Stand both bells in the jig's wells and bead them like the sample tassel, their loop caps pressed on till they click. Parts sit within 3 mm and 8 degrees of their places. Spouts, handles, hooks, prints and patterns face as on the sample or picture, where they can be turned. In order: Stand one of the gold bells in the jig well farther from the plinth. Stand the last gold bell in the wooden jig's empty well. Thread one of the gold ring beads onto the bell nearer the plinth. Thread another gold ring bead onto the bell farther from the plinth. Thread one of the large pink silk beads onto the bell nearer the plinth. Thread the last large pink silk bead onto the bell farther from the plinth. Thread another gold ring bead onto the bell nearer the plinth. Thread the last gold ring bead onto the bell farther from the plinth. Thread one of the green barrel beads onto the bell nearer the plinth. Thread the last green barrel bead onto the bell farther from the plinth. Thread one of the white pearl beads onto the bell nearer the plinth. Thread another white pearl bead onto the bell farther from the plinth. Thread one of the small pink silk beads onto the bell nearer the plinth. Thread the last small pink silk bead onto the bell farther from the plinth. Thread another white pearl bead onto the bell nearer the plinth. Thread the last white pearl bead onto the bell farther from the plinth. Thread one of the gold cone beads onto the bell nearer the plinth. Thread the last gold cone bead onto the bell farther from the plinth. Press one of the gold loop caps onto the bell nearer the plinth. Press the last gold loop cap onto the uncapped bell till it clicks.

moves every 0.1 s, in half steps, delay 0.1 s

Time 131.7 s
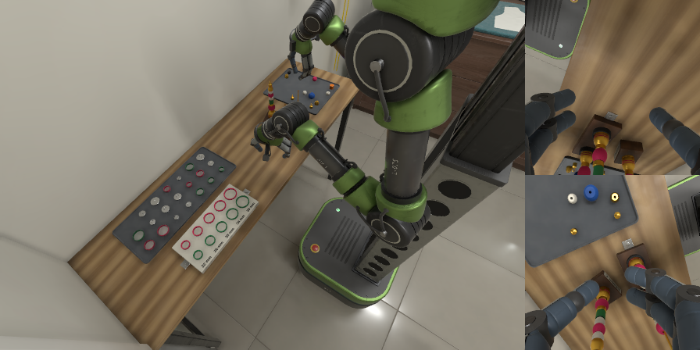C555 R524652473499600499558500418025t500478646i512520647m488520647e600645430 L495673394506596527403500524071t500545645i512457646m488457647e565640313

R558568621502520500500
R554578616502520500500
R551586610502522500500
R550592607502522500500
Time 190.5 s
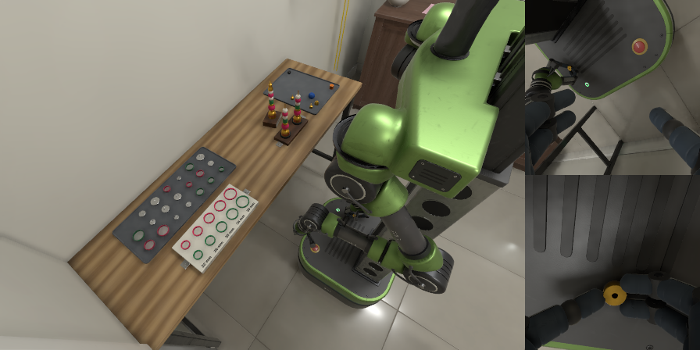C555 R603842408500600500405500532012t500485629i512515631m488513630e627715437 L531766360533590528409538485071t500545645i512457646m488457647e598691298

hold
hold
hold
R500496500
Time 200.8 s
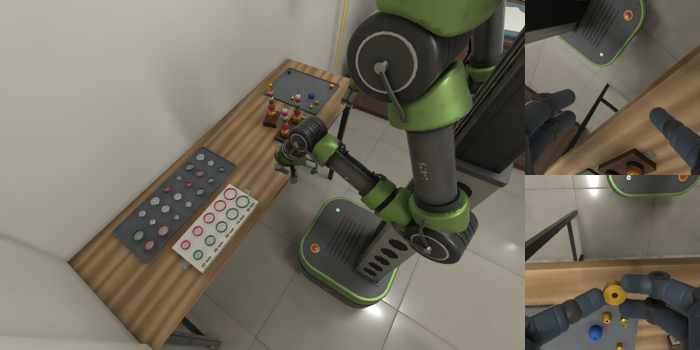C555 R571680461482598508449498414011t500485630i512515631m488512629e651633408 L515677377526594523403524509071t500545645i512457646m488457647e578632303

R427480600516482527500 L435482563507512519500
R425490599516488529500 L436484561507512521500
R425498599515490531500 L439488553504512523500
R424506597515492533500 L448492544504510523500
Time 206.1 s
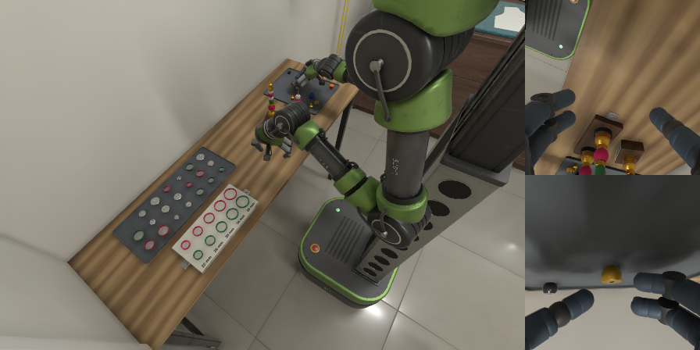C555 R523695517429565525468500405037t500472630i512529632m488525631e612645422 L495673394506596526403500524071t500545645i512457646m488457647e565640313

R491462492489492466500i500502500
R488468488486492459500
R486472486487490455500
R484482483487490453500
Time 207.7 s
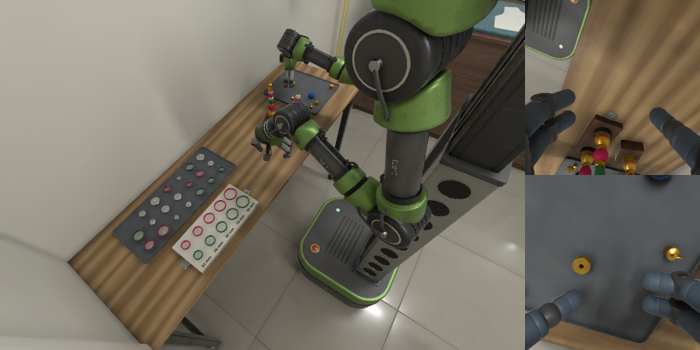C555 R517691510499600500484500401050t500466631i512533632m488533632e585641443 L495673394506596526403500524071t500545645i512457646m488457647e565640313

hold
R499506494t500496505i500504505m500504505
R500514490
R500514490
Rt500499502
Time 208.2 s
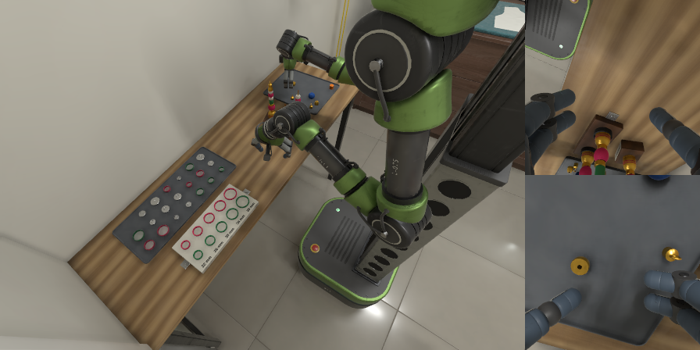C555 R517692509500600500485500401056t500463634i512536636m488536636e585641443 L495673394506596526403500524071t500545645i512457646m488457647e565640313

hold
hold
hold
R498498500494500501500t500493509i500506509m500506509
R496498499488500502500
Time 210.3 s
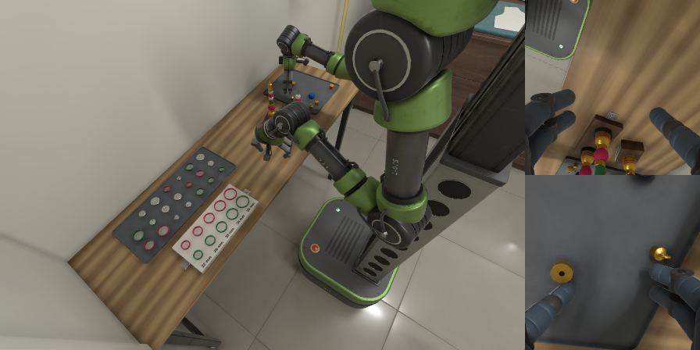C555 R516694508497598481485480403071t500455645i512544647m488544647e582639447 L495673394506596526403500524071t500545645i512457646m488457647e565640313

R511494498
R511492498
R511492498
R511492498
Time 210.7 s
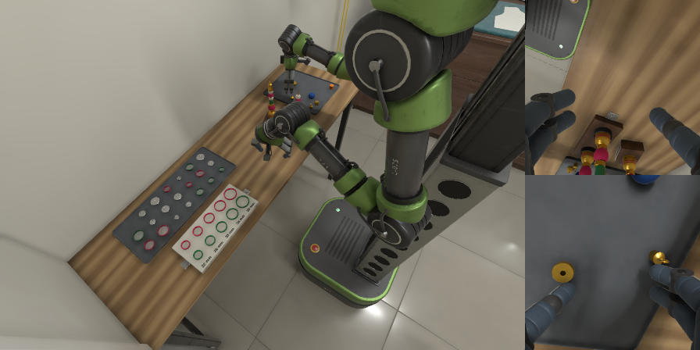C555 R517694507497598481485480403071t500455645i512544647m488544647e583640447 L495673394506596526403500524071t500545645i512457646m488457647e565640313

R511494496
R511494498
R512494498
R512494498
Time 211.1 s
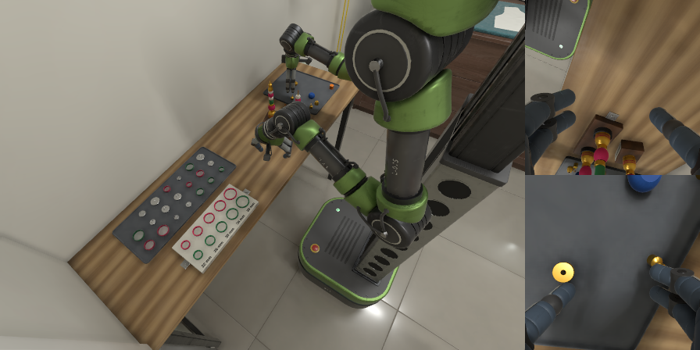C555 R519693507497598481485480403071t500455645i512544647m488544647e584640446 L495673394506596526403500524071t500545645i512457646m488457647e565640313

R512496498
R513496496
R513496496
R513496496
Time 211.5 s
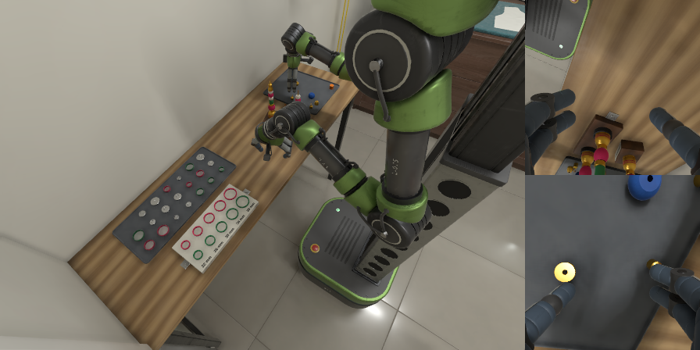C555 R520692507497598481485480403071t500455645i512544647m488544647e585640445 L495673394506596526403500524071t500545645i512457646m488457647e565640313

R512496498
R511496498
R511496498
R511496498
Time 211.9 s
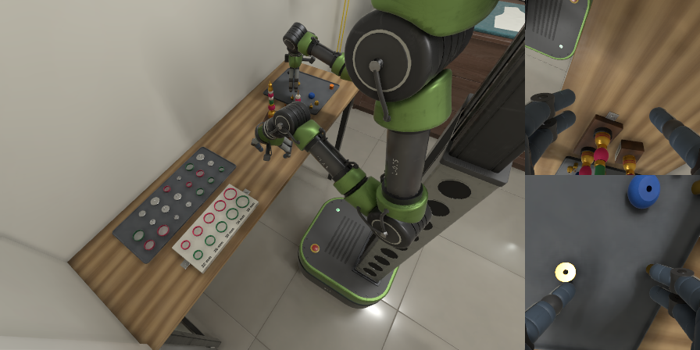C555 R522692507497598481485480403071t500455645i512544647m488544647e586641445 L495673394506596526403500524071t500545645i512457646m488457647e565640313

R511496498
R512496498
R513496496
R513498496
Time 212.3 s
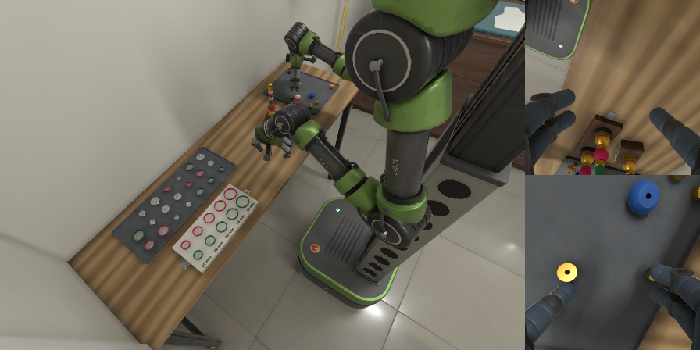C555 R524692506497598481485480403071t500455645i512544647m488544647e587641444 L495673394506596526403500524071t500545645i512457646m488457647e565640313

R511498496
R511500498
R511500498
R512502498
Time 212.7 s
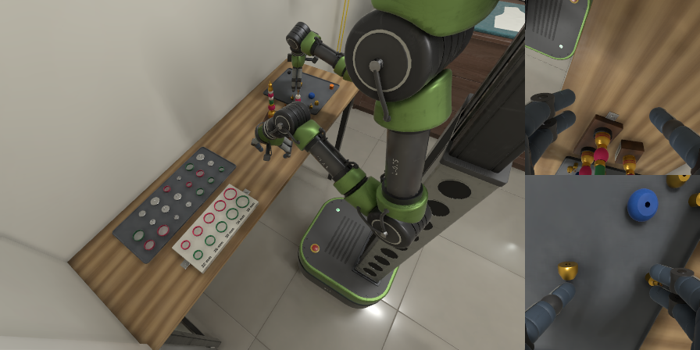C555 R525692506497598481485480403071t500455645i512544647m488544647e589642443 L495673394506596526403500524071t500545645i512457646m488457647e565640313

R512502498
R512502498
R513502496
R513502496
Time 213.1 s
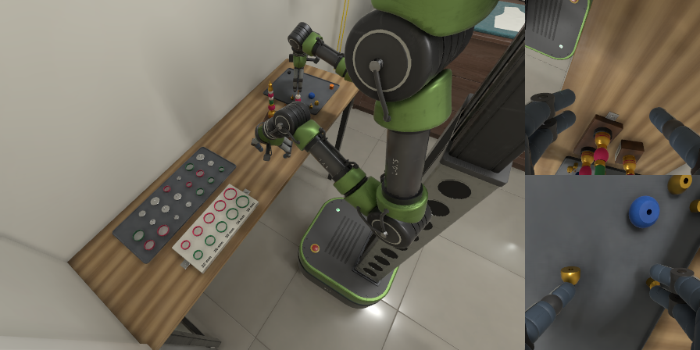C555 R527692506497598481485480403071t500455645i512544647m488544647e590642443 L495673394506596526403500524071t500545645i512457646m488457647e565640313

R513500496
R512498498
R512496498
R511488498
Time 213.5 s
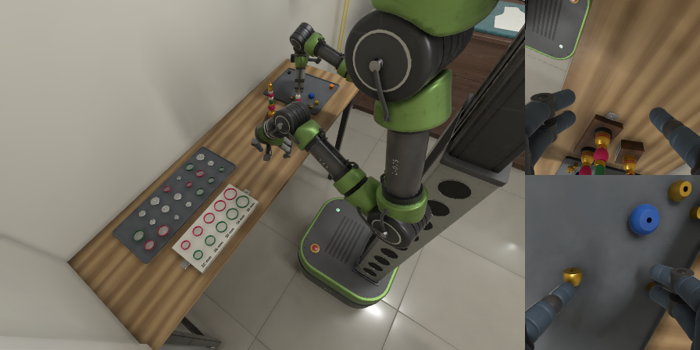C555 R529692506497598481485481403071t500455645i512544647m488544647e591642442 L495673394506596526403500524071t500545645i512457646m488457647e565640313

R511480498t500503495i500496494m500496494
R508478503504494501500t500512484i500488484m500488484
R506482511508488499500t500512485i500489485
R504492523514476500500t500511489i500490490m500490490
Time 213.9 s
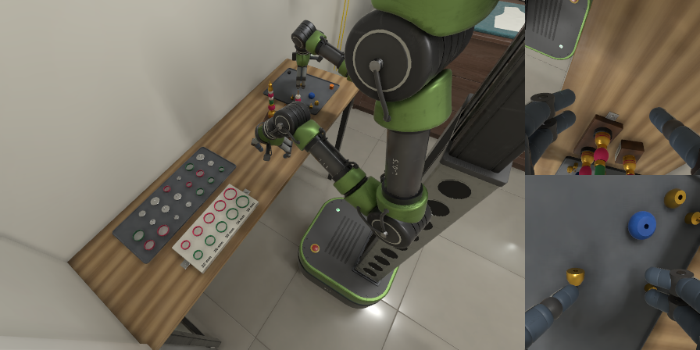C555 R530690506497598481486481403054t500463637i512534637m488534637e592643441 L495673394506596526403500524071t500545645i512457646m488457647e565640313

R503502533518466499500t500502499i500500499m500500499
R503510543522460500500t500501499i500499499m500499499
R503514545524458500500t500504498i500497498m500497498
R502512539522462502500t500509496i500493497m500493497
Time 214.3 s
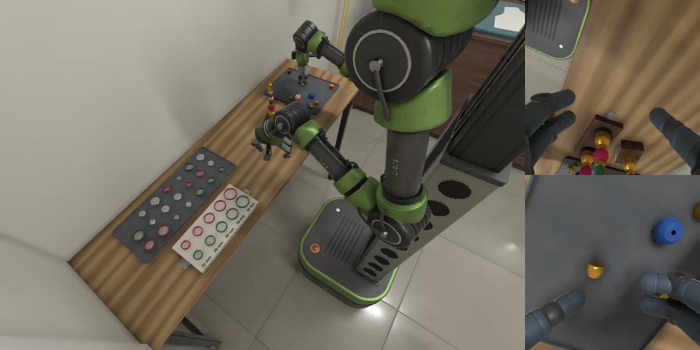C555 R530690511500600490503490401045t500468631i512530632m488530632e593643440 L495673394506596526403500524071t500545645i512457646m488457647e565640313

R501508531518470501500t500501499i500499499m500499499
R501504518512480502500t500499501i500500501m500500501
Ri500502501m500502501
hold
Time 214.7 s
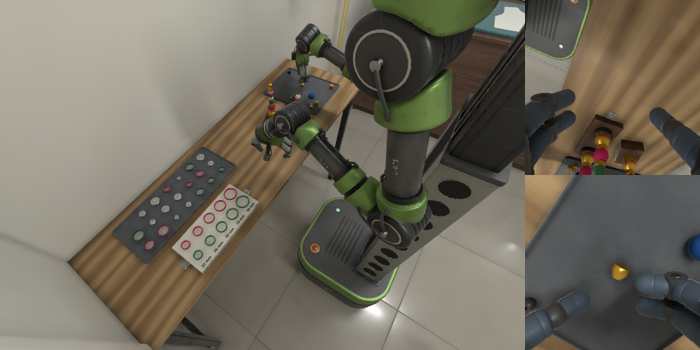C555 R530692516500600499519499402039t500472629i512527630m488528631e594643439 L495673394506596526403500524071t500545645i512457646m488457647e565640313

hold
hold
R501496496498506500500t500496500i500504500m500504500
R502494490496512499500t500488511i500512511m500512511
R499490482494522501500t500487515i500514516m500514516
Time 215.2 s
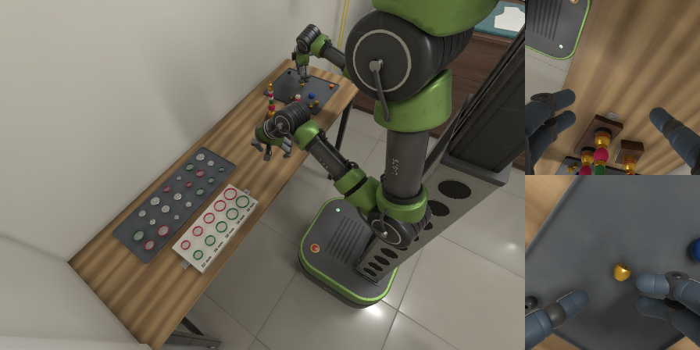C555 R530692516500600500519500402041t500471630i512528631m488529631e595643439 L495673394506596526403500524071t500545645i512457646m488457647e565640313

R498488473490532500500i500511513m500511513
R497486467488538502500t500494506i500505506m500505506
R497486465486542502500t500497503
R497490465486542502500t500498501i500501501
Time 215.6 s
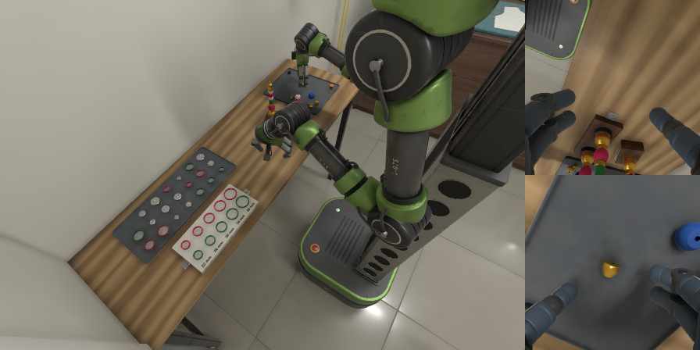C555 R530690513499600495505495400069t500457644i512543646m488543646e594643440 L495673394506596526403500524071t500545645i512457646m488457647e565640313

R497492465486544500500
R499496465486542500500
R499498467486540500500
R500500472488534500500
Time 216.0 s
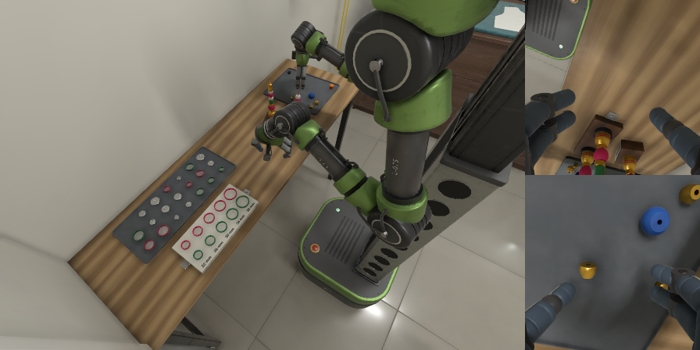C555 R529689508497599488483488402072t500455645i512544647m488544646e592643440 L495673394506596526403500524071t500545645i512457646m488457647e565640313

R499500480492526501500
R500500486
hold
hold
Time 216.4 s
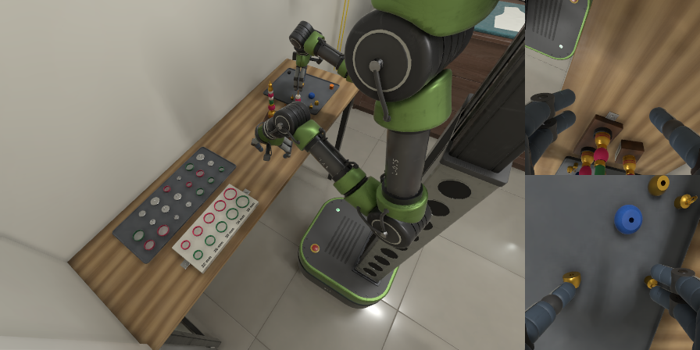C555 R529689504494599484468483407072t500455645i512544647m488544646e591643441 L495673394506596526403500524071t500545645i512457646m488457647e565640313

hold
hold
R502504498
R500510498
R500512498
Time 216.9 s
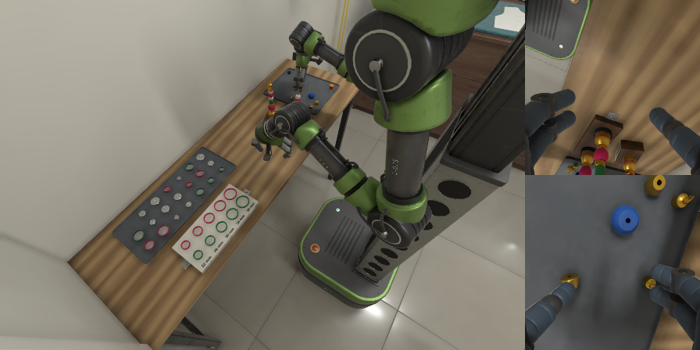C555 R529690504494598484467483407072t500455645i512544647m488544646e591643441 L495673394506596526403500524071t500545645i512457646m488457647e565640313

R500510498
R502506500
R502506500
hold
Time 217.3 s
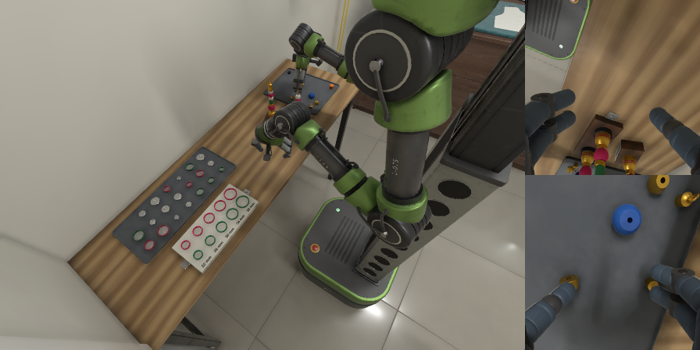C555 R529691504494599484467483407072t500455645i512544647m488544646e591643441 L495673394506596527403500524071t500545645i512457646m488457647e565640313

hold
hold
hold
hold
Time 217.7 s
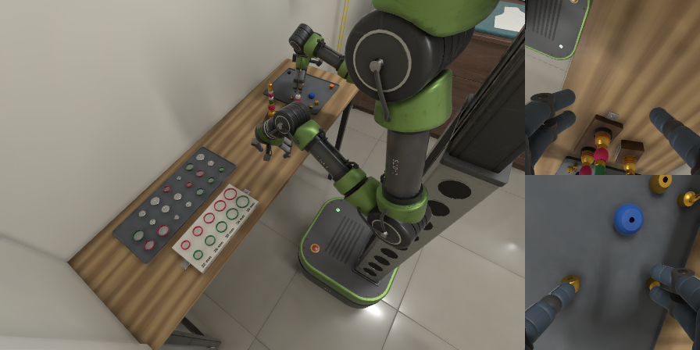C555 R529691504494599484467483407072t500455645i512544647m488544646e591643441 L495673394506596527403500524071t500545645i512457646m488457647e565640313

R503502496t500500501
R505500495
R507500493
R509502493
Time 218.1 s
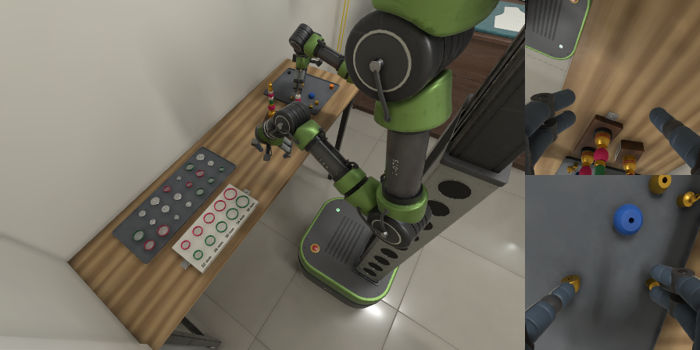C555 R529691504494599484467483407072t500454646i512544647m488544646e591643440 L495673394506596527403500524071t500545645i512457646m488457647e565640313

R509502493t500501500
R511502494498502500500
R511504494
R511504494
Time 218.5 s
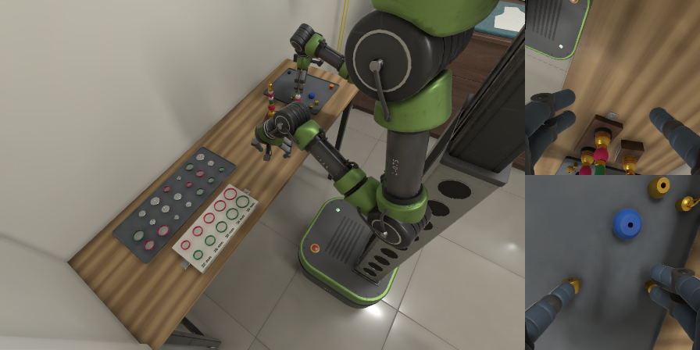C555 R530691503494599485467484407073t500454646i512544647m488544646e592643440 L495673394506596527403500524071t500545645i512457646m488457647e565640313

R511504494t500502500
R511504494
R511502496
R509502495
